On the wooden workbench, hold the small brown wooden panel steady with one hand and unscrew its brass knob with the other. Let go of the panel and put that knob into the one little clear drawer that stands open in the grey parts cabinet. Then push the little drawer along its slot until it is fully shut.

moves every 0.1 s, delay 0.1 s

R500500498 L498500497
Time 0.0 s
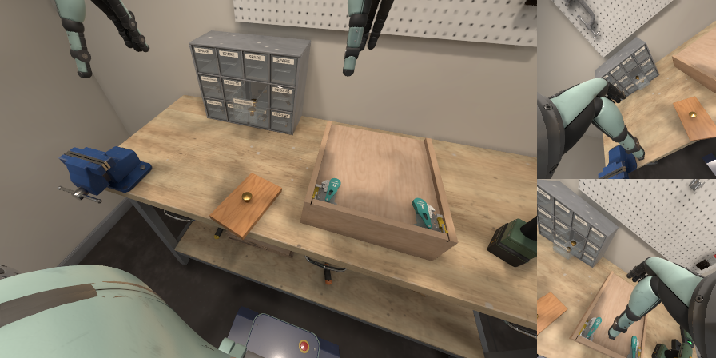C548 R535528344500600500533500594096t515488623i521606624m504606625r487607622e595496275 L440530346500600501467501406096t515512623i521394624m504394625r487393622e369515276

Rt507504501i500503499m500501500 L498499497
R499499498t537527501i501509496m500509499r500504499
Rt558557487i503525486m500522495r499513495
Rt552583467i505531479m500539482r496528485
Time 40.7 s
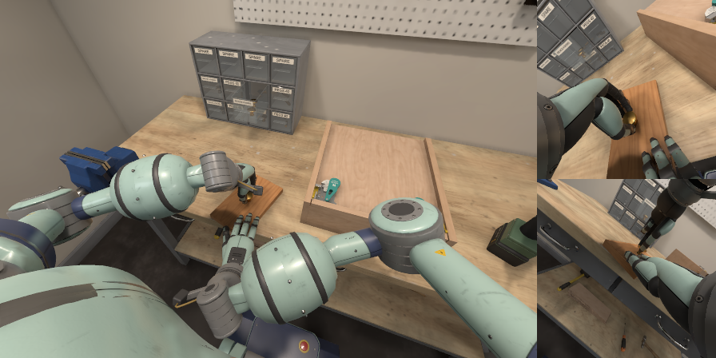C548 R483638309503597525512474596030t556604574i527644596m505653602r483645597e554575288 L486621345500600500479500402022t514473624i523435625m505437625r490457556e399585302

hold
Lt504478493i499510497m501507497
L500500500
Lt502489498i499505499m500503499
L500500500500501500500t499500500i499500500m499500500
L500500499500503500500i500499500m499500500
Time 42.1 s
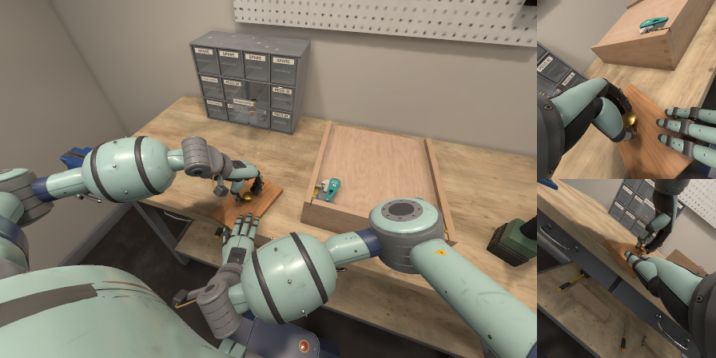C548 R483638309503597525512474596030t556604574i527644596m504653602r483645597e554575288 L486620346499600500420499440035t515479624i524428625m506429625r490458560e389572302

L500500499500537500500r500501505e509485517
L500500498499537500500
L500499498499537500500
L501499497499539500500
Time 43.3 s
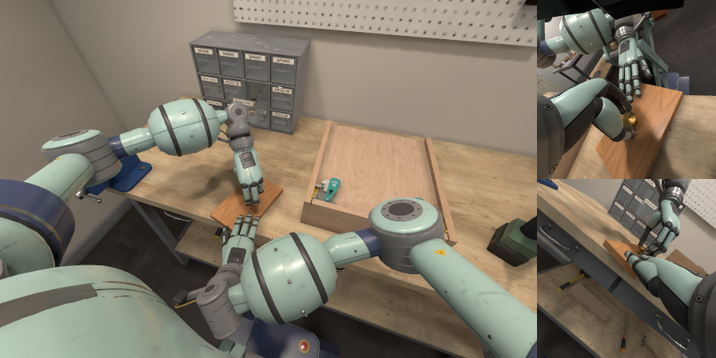C548 R483638308503597526512474596030t556604574i527644596m504654602r483645597e554575288 L486621345501600500471501596035t515478624i523429625m506429625r490459566e414566322

L499500499500536501500e536489515
L499500500501523501500
L499500500501510501500e518495506
hold
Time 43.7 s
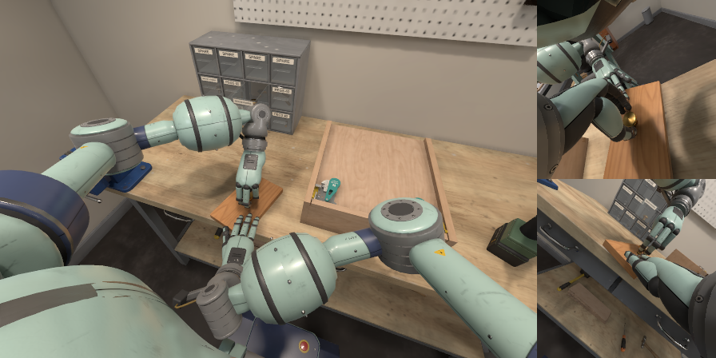C548 R483638308503597526512474596030t556604574i527644596m505654602r483645597e554575288 L486621344500600500515500599035t515478624i523429625m506429625r490459566e425563327

L499500499500500500500
hold
L500500499500499500500t500497500i500503500m500503500
L500500499500498500500t500493500i500505500m500504500e509498503
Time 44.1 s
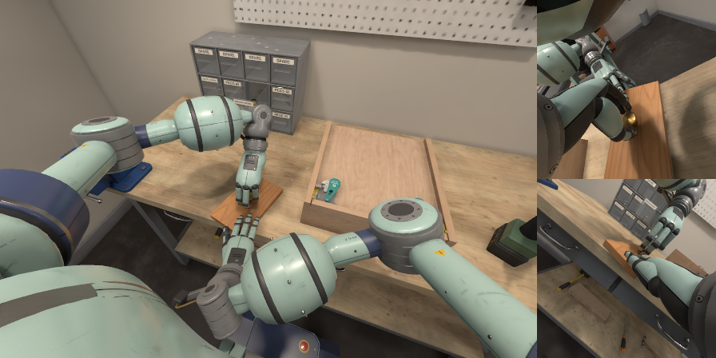C548 R483638308503597525512474596030t556604574i527644596m504654602r483645597e554575288 L486621344500600500516500599035t515478624i523429625m506429625r490459566e425563327

L500501499500497500500t500496500e509495504
L499500499500497500500t500501500i500505500m500504500e509495504
L499500499500496500500t500502500i500505500m500504500e507498502
L499499498500493500500m500504500e507500502
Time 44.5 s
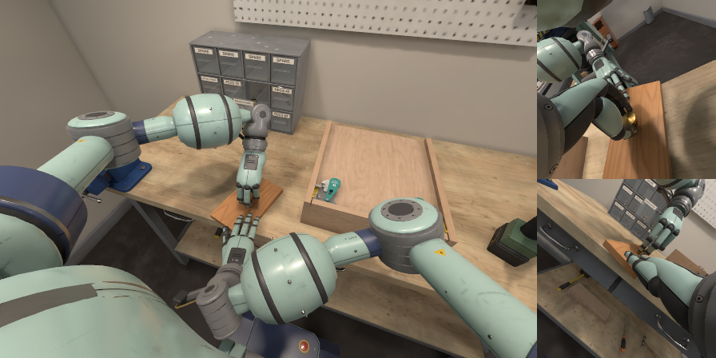C548 R483638308503597526512474596030t556604574i527644596m504654602r483645597e554575288 L487621344500600500512500599028t515477624i524434625m506434625r490459566e425560328

L499499499501487499500t501494499i500501499m500500499
Rm500477519 L499499500501480499500t501488498i499503499m500502499r500500498
L499500500500473500500t501489498m500501499r500500497
L500500499500469500500i499505499
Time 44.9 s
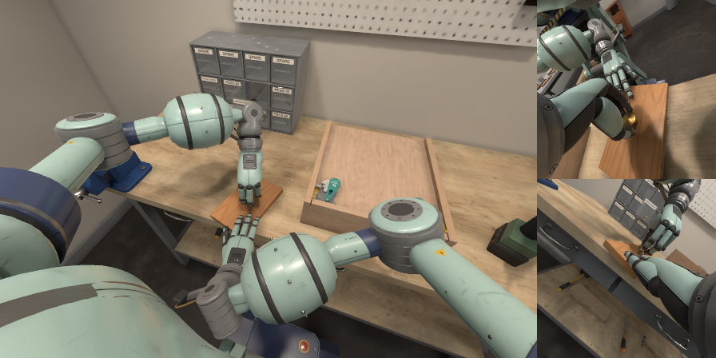C548 R483638308503597526512474596030t556604574i527644596m504653602r483645597e554575288 L487621345500600501489499599025t514475624i524435625m506436624r490459565e421560327

Rm501477518 L500500499500466499500t502491498i499506498m500503499r500500497
L500500499500465499500t502489498i499507498r500500497
L499500499500465499500t502487497i499508498m500504499
L499500499500466500500t502484497m500505499r500500497
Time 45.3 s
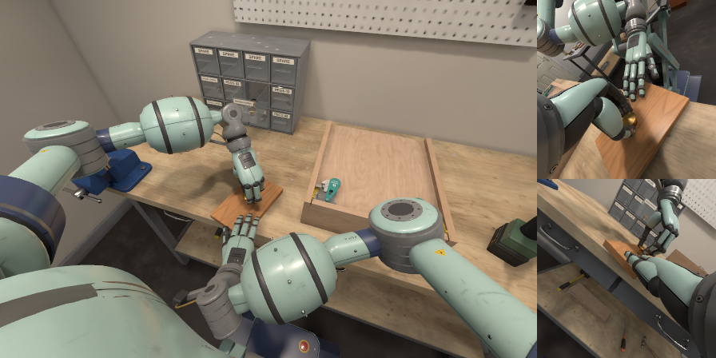C548 R483638308503597526512474596030t556604574i527644596m504653602r483645597e554575288 L487621345500600500443500582024t514475624i523436625m506437624r490459561e410561322

Rm501477519 L499500499500466500500t502482495i499509497m500505498
L499500499500466500500t503480495i499510497m500506498r500499497
L499500499500465499500
L499500499500465499500t504481495r500499498
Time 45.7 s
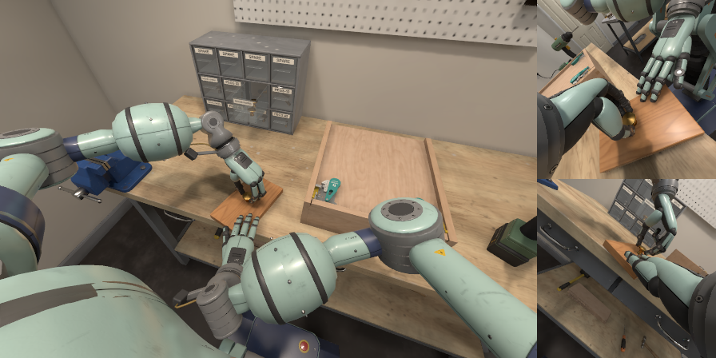C548 R483638308503597526512474596030t556604574i527644596m504653602r483645597e554575288 L487621345500600500411500545023t513474624i524437625m506437624r490459558e399561315

L499500499501465500500t505481495m499507497r500499499
L499500499501465500500e491495494
Rm501476520 L499500500500466500500
L499500500500467500500
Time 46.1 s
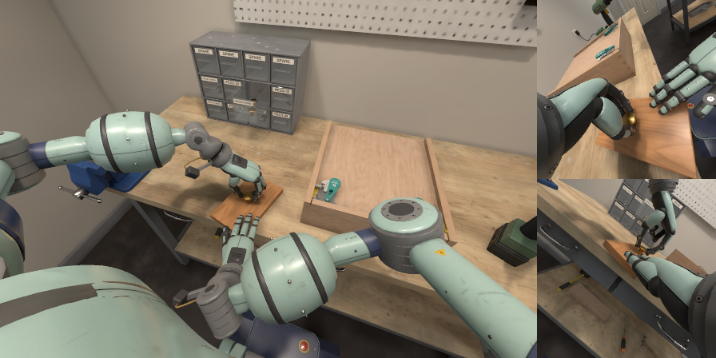C548 R483638308503597526512474596030t556604574i527644596m504653602r483645597e554575288 L487620345500600500400500495023t514474624i524436625m506437624r490458556e390558309

L499500500500467500500
Rm501477520 L499500500500466500500
L498500500500466500500
L498500500501465500500
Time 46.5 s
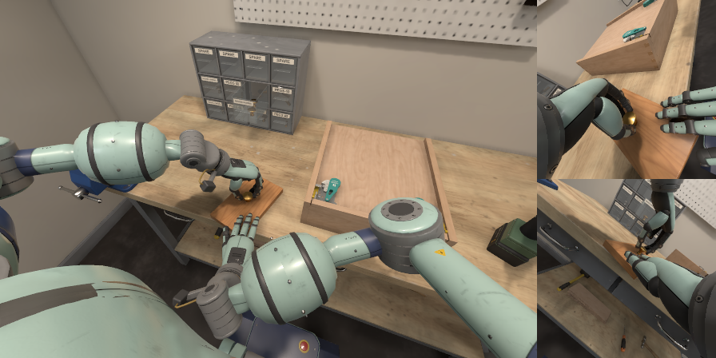C548 R483638308503597526512474596030t556604574i527644596m504653602r483645597e554575288 L486620345500600500414500450023t515474624i524436625m505437624r490458556e387558307

Rm501477519 L498500500501465500500
Rm501478519 L499500500501465500500
L499500500500465500500
Rm501478518 L499500499500465500500t501482495r500499499
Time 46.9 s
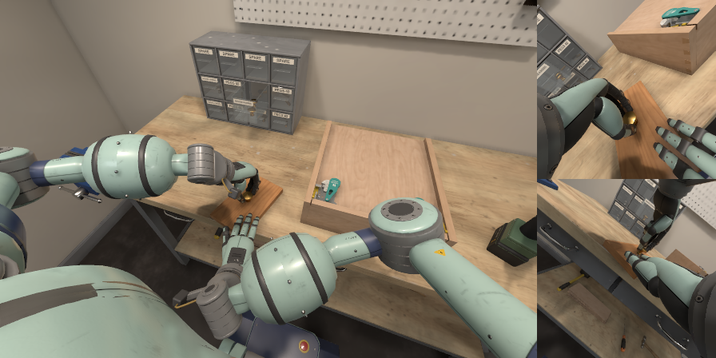C548 R483638308503597526512474596030t556604574i527644596m504653602r483645597e554575288 L486621345500600500448500414022t516474624i524436625m505437624r490458556e390564307

L499500499500468500500
Rm501478518 L499499499501474500500
L499498499501482500500t501485496i498510497m501505498
L499497499500491501500t501488497i498508498m501503499
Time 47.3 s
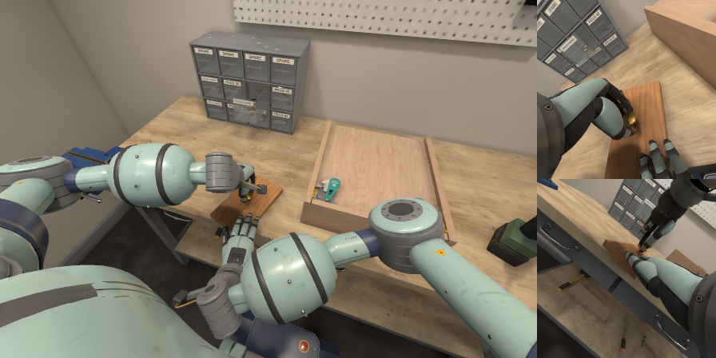C548 R483638308503597526512474596030t556604574i527644596m505653602r483645597e554575288 L486620345501600500488501401022t515474624i524436625m505437624r490457556e398572310

hold
L499499500
Li498509497m500504498
hold
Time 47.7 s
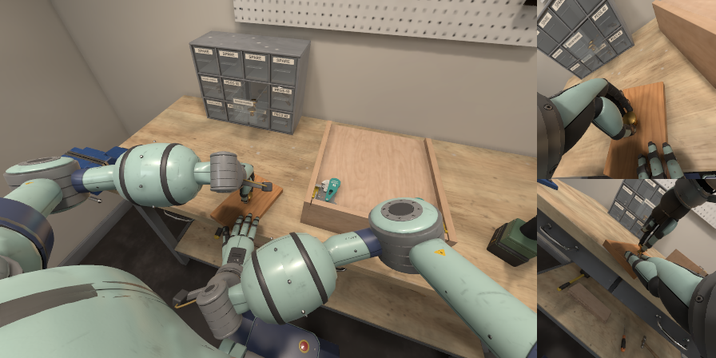C548 R483638308503597526512474596030t556604574i527644596m504653602r483645597e554575288 L486620345500600500493500400023t515474624i524435626m506436624r490457555e400573311

Rm500478518
hold
hold
L499499500
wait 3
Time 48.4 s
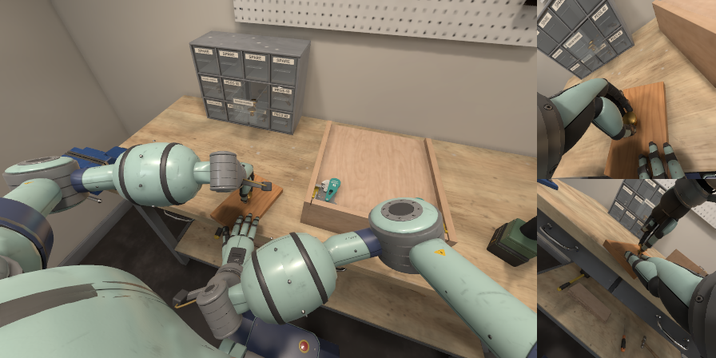C548 R483638308503597526512474596030t556604574i527644596m504653602r483645597e554575288 L485620346500600500493500400023t515474624i524435625m506437624r490457555e400573311

R500494497e512500500 L499486499500504500500
R501480497e516498501 L499471500500507500500
R508466494m501481515e522491503 L499457504500511499500t500487497m500504499
R517458490m501487509e527483506 L500451508500515500500t500488497i499508498
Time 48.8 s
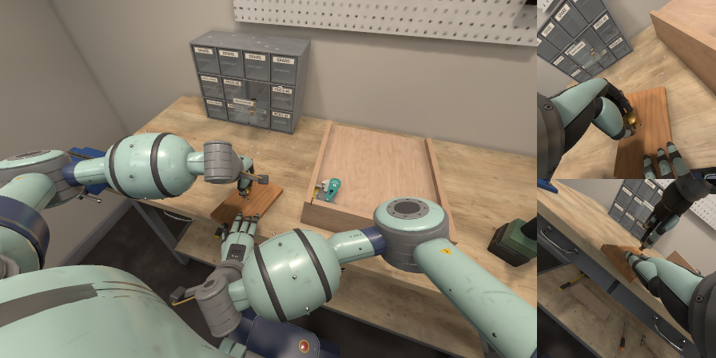C548 R484632307503597523512477596022t556604574i527644596m504637616r483645597e556575288 L485612345500600500486500401023t515474624i524435625m506437624r490457555e399570311

R528458486m500504497e535480505 L499448517500516500500t500487497
R536465482m500515490e540483502 L499451526500516500500t501488497
R540468480m499516488e542474503 L498454533500515500500t501487497i498509497m500505498
R538471481m499511491e536460506 L498458536500515500500t502485496i498510497m500506498
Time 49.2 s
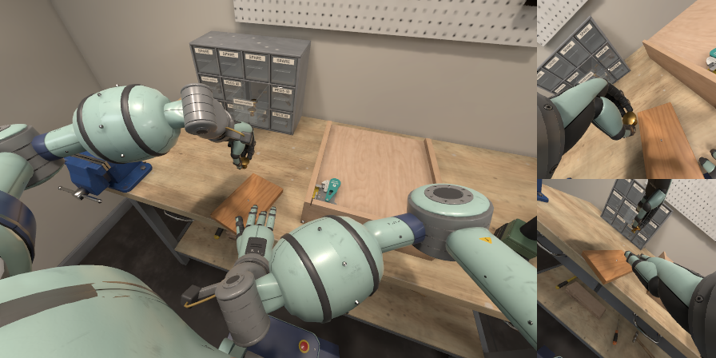C548 R496616302502598521512479597024t556604574i527644596m505642614r483645597e567569290 L485591355500600501464500407023t514474624i524435625m506436624r490457555e395558313

R530476485500500499500m500507493e528459505 L497463541501514501500t502483495m500507497
R520484489m500507493e521465503 L497470544502513502500t502482495i498511497
R510492493e515480500 L497478548505511503500
Re512490499 L497485551507510505500
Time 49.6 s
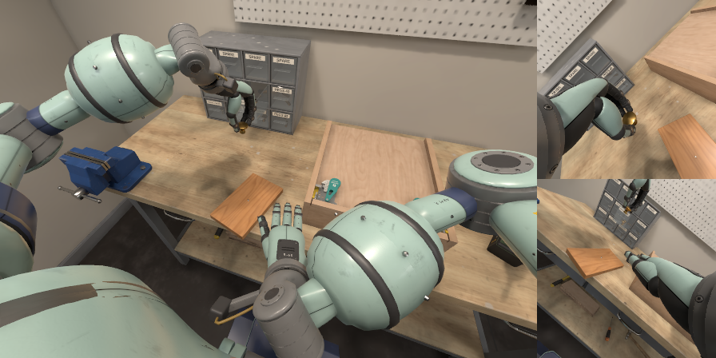C548 R507607296502598521512478597029t556604574i527644596m504652604r483645597e575555292 L484577373498600502446501416023t514474624i524436625m507437624r490457555e397551317

L498491552507509506500
R499500498 L498493552507508506500
L498494552507508506500
L497494552507508506500
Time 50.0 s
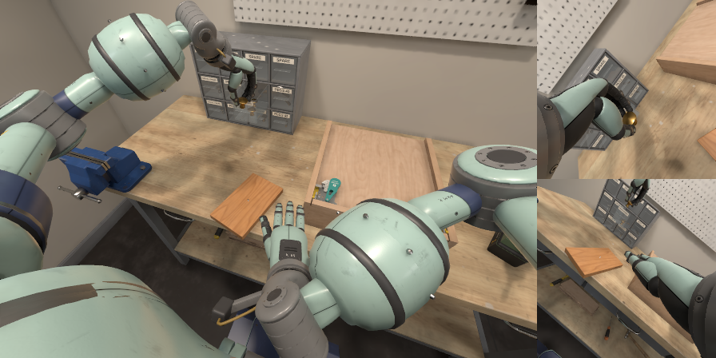C548 R508607296502598521512479597030t556604574i527644596m504653602r483645597e575553292 L483573396491599512436504424023t514474624i524436625m507437624r490457555e406549322

L497494551507508505500
L497495548507508505500
L498496538506506504500
L499497525505504503500
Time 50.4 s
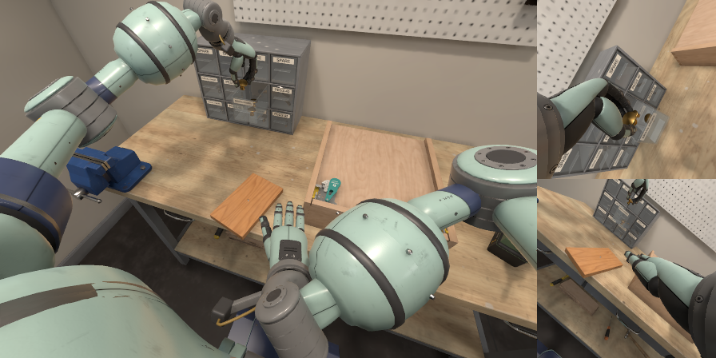C548 R508607296502598521512479597030t556604574i527644596m504653602r483645597e575553292 L481571418486597522427505432023t514474624i524436625m507437624r490457555e418546328

L499499511503502502500
hold
L499499497t502488497i499508497m499504498
hold
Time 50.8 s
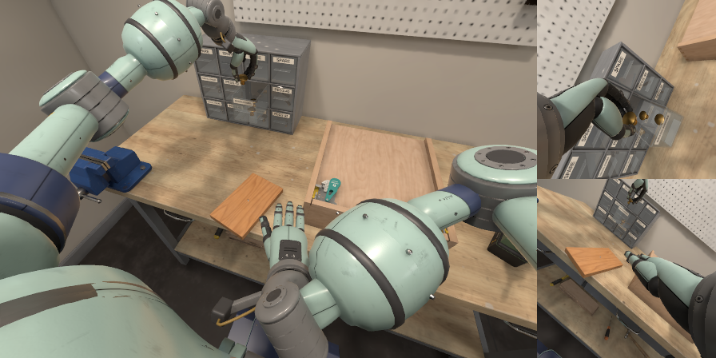C548 R508607296502598521512479597030t556604574i527644596m504653602r483645597e575553292 L481570424485595525425505434023t514474624i524436625m507437624r490457555e424545330

hold
Lt502488497i498508498m500504499
hold
hold
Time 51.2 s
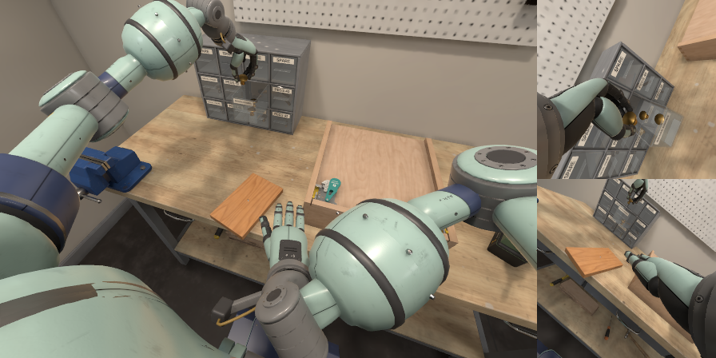C548 R508607296502598521512479597030t556604574i527644596m504653602r483645597e575553292 L481570424484595525425505434023t515474624i524435625m506437624r490457555e424545330

hold
L501510499500501500500
R500500498 L503522501500501499500
L504533504498500499500
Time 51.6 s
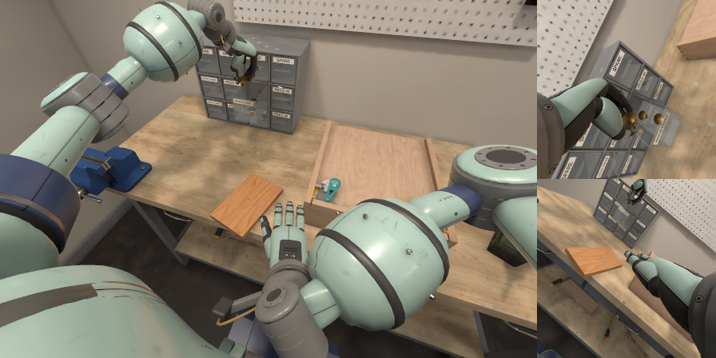C548 R508607296502598521512479597030t556604574i527644596m504653602r483645597e575553293 L482573424485595525425505434023t515474624i524435625m506437624r490457555e424546330

L503535506497499500500
L502529506496498501500
L500520503497498501500
L500509500t501487497i499509497m500505498
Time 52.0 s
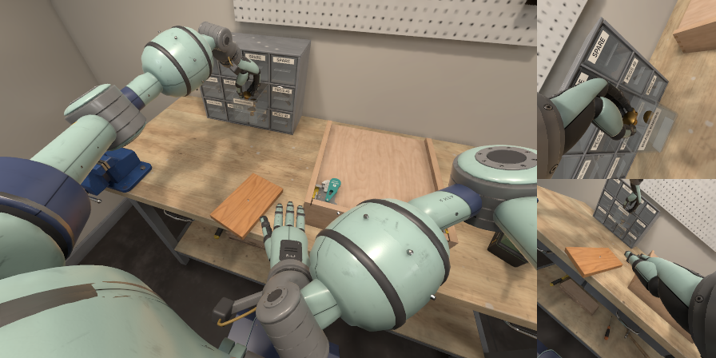C548 R508607296502598521512479597030t556604574i527644596m504653602r483645597e576553292 L483587428484597520426502433023t515474624i524435625m506437624r490457555e429551330

L499502497t501488497m500504498
hold
hold
L499506499499498499500
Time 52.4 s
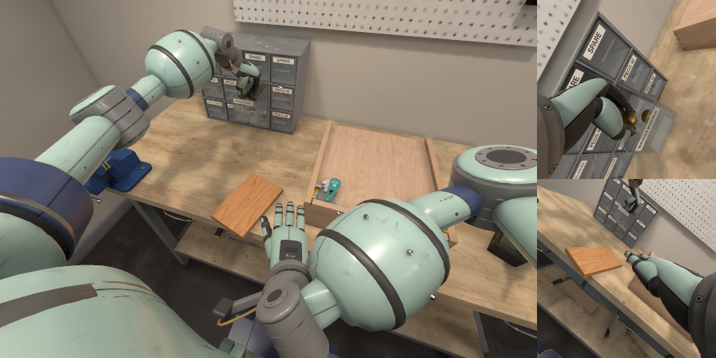C548 R508607296502598521512479597030t556604574i527644596m504653602r483645597e576553292 L483589428484597520426502433023t515474624i524436625m506437624r490457555e431551331

L498514502499496498500
L498515502499495498500
L498511500499495498500
L499506499498497499500
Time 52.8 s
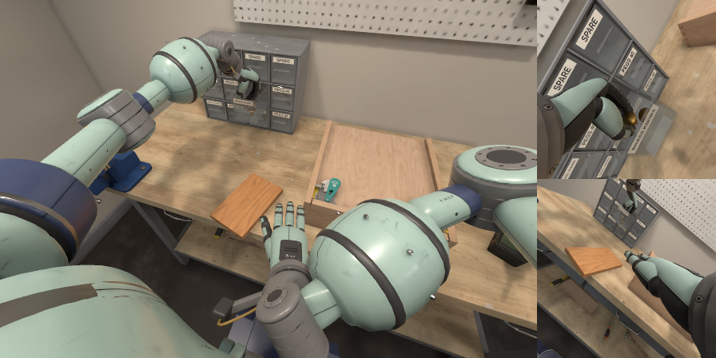C548 R508607296502598521512479597030t556604574i527644596m504653602r483645597e575553292 L482594430485597517430502429023t515474624i524436625m506437624r490457555e433553331

L498504499497498499500
hold
hold
hold
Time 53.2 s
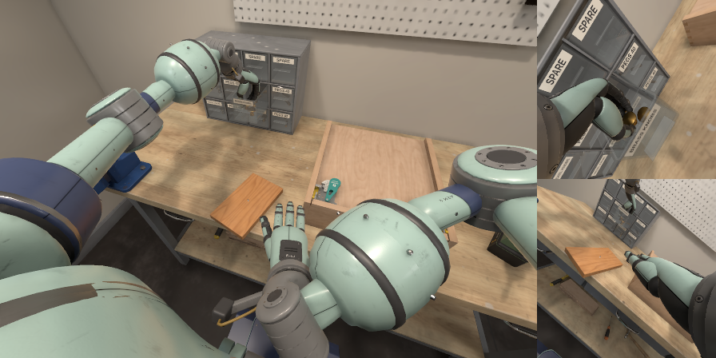C548 R508607296502598521512479597030t556604574i527644596m504653602r483645597e575553292 L482596431486598514432500427023t515474624i524436625m506437624r490457555e436552332

hold
hold
R499500498 L499498495500499500500t500491498i499506498m500503499
L499498495500498500500t500497500i500502500m500501500
L499498495500498500500t500501500i500499500m500499500
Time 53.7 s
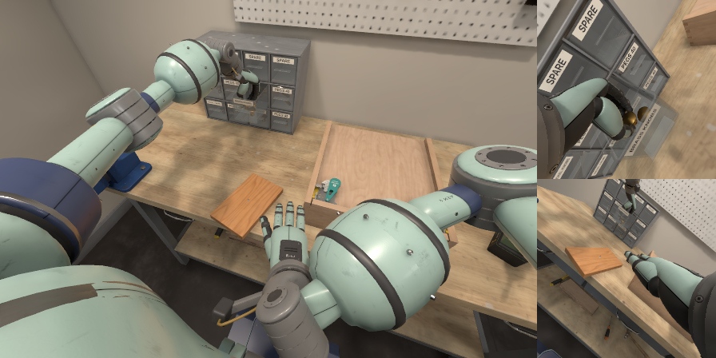C548 R508607296502598521512479597030t556604574i527644596m504653602r483645597e576553292 L482596431485598514432500426023t515474624i524436625m506437624r490457555e436553332

L499498495500498500500
L499498496501498500500i500499500m500499500
L500497495t500501500i500499500m500499500
L500494493502502500500i500498500m500498500e512495502
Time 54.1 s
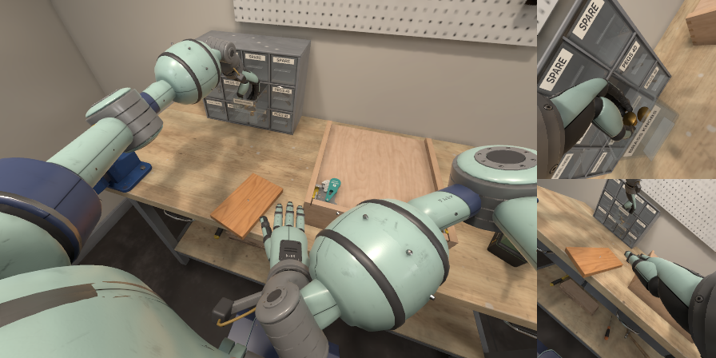C548 R508607296502598521512479597030t556604574i527644596m504653602r483645597e575553292 L482596431485598513434500424027t514476624i524434625m506435624r490457555e436553331

L501488491504507501500t500502500
L500478489505509502500t500501500i500497500m500497500r500501503
L500470487504508502500t501500500m500497501r500503506
L498465485504506501500t501499500r500502507
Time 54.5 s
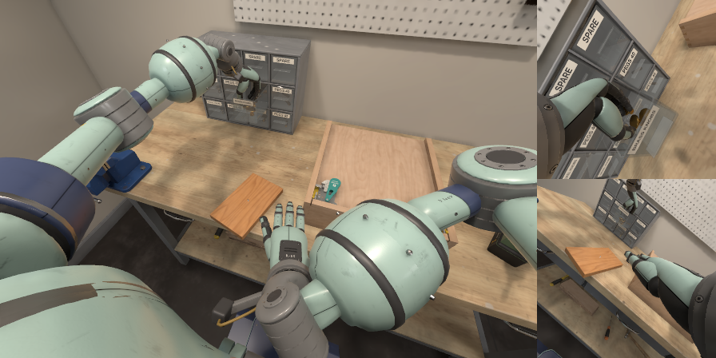C548 R508607296502598521512479597030t556604574i527644596m504653602r483645597e575553292 L483592429484597519429502430030t514478624i524432625m506433624r490457556e431552331

L497464484504504499500i499499500m501498501r500502506
L496470485503502499500t500499500r500501505
L496478487502501499500
L497489491r500500502
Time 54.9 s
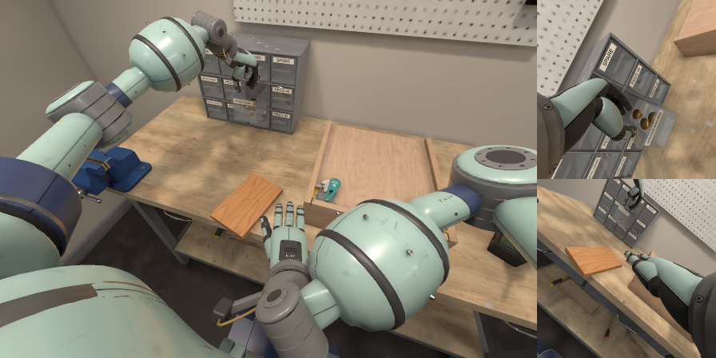C548 R508607296502598521512479597030t556604574i527644596m504653602r483645597e575553292 L482578424485596526424506435031t515477624i524430625m506431625r490460564e423549329

hold
hold
hold
L496502488504496494500
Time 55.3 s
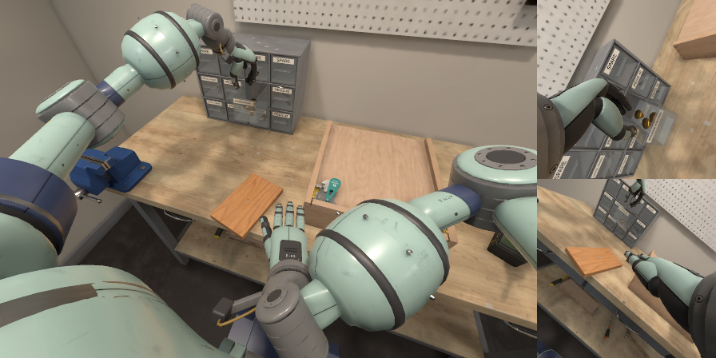C548 R508607296502598521512479597030t556604574i527644596m504653602r483645597e575553292 L481575422486595526424507435031t515476624i523430625m507430625r490460566e421548329

L492504477508492488500
L488507467512490484500e459522478
L488507462513489481500
L489510462514488479500
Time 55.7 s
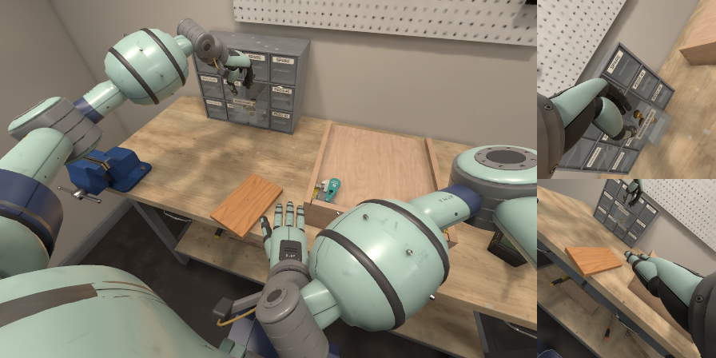C548 R508607296502598521512479597030t556604574i527644596m504653602r483645597e575553292 L479577415496593535433524430031t515476624i523430625m507430625r490460566e407554322

L492513467514487479500
L494519473514488480500
L497529484513489480500
L499537494512490481500
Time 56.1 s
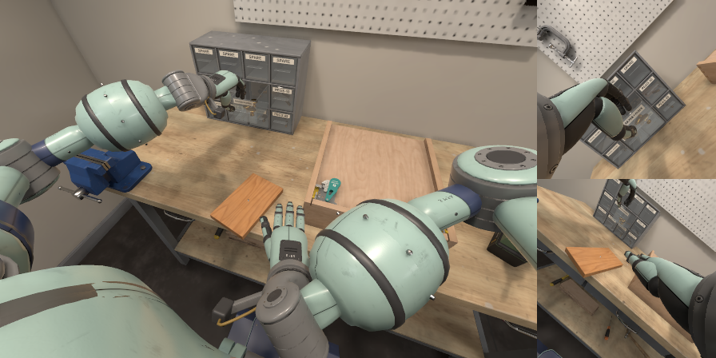C548 R508607296502598521512479597030t556604574i527644596m504653602r483645597e575553293 L476581402514582555457555429031t515476624i523430625m507430625r490460566e391565308

L501532503508492486500
L503521511505495492500
L506508517
L507503520
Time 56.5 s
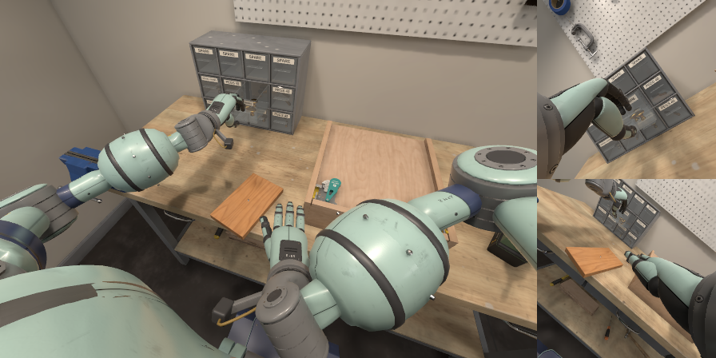C548 R508607296502598521512479597030t556604574i527644596m504653602r483645597e576553292 L477593404524571567477571433031t515476624i523430625m507430625r490460566e396583300

L508501525
L510502529
L510503530
L510504529m499499500
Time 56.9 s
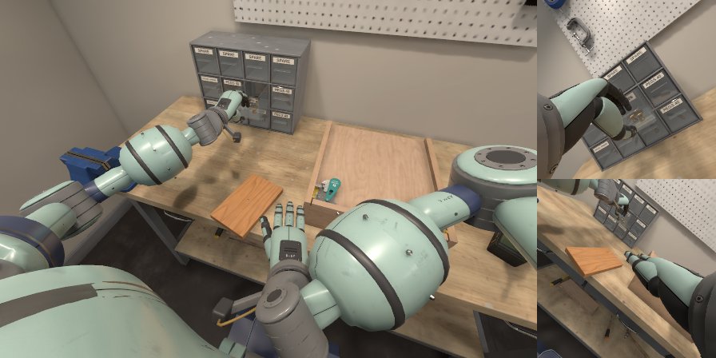C548 R508607296502598521512479597030t556604574i527644596m504653602r483645597e576553293 L481594415524570567478571433031t515476624i523430625m507431625r490460566e404585306

L510505528
L509506526
L507507521m500501501
L505507516e527493516
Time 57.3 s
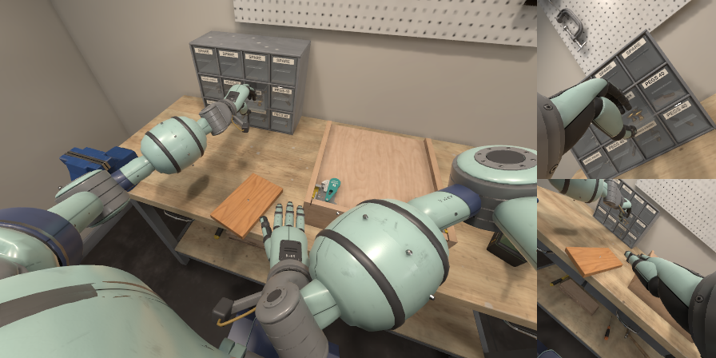C548 R508607296502598521512479597030t556604574i527644596m504653602r483645597e575553293 L485595427524570568478572434033t515476624i523429625m506428625r490460566e415584313

L504506513m500503501
L503506511i501502500
L503506510i501503500m500505500
L503506509
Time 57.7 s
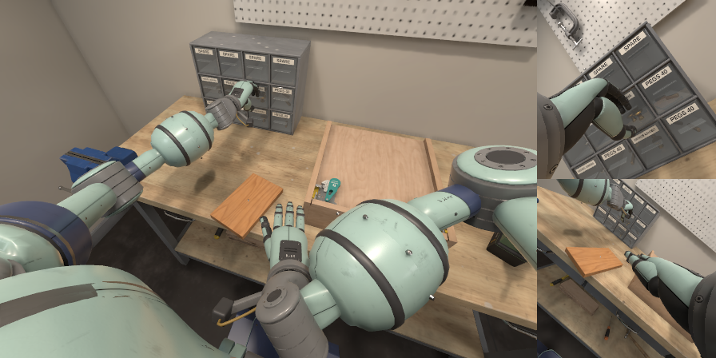C548 R508607296502598521512479597030t556604574i527644596m504653602r483645597e576553293 L487596434524569568478572434034t515476624i524428626m506427626r490460566e421582317

L501506505m500506499
L500507501m500505499
Li499502499
Lm500505498
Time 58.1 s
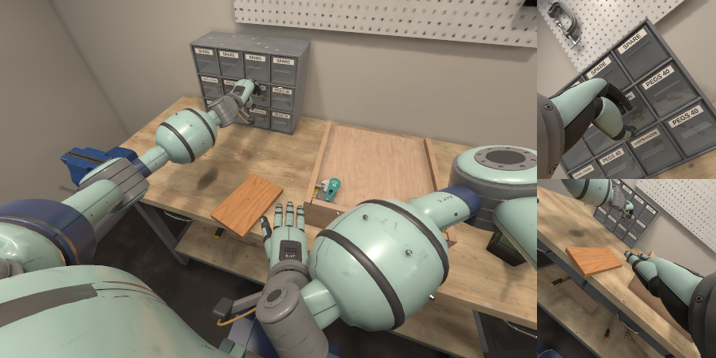C547 R508607296502598521512479597030t556604574i527644596m504653602r483645597e576553293 L488595437524569568478572435032t515476624i524430626m506429626r490460566e423581319

L500507500t500501500i499500499m500503498
L499502498t500505500i500495500m501499499
L498497495t500508500i500490500m501494499
L494492485t500508500i500490501m501491500
L490488472m500491500
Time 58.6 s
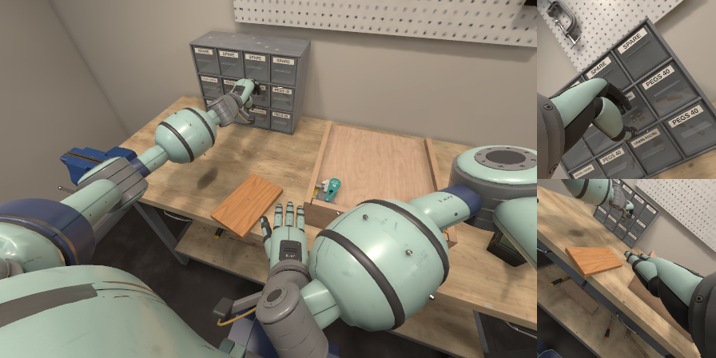C548 R508607296502598521512479597030t556604574i527644596m504653602r483645597e575553292 L488595436524570568478572434037t515480624i524427625m507429625r490460566e422581318

L485487459i500498500m499495501
L482485452
L482485450e468497483
L483485452e470493484
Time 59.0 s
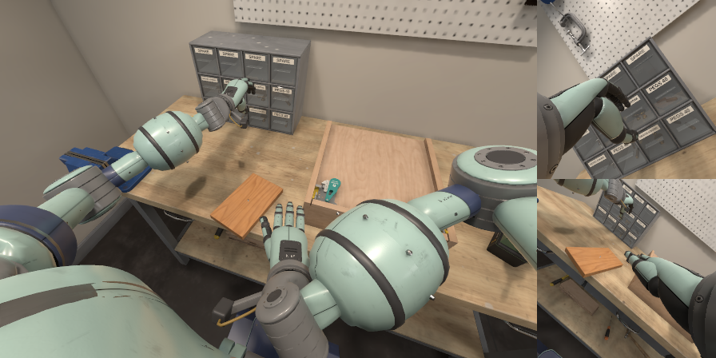C548 R508607296502598521512479597030t556604574i527644596m504653602r483645597e575553293 L483590421524570567478571434050t515485624i524421625m506420625r490460566e408581311

L486488461e478494488
L489491471e488496493
L494495483e498499499
hold
